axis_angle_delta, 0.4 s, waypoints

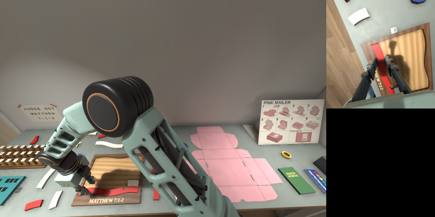R 233 479 869, 0 0 -100, 100 0 0, 33. Base. Camera 7 135 1491, 80 0 -60, 0 -100 0

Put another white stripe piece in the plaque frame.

position: 0.0 0.0 0.0; rotation: -0.05 0.14 -0.99 0.7
base: -0.3 1.9 0.0
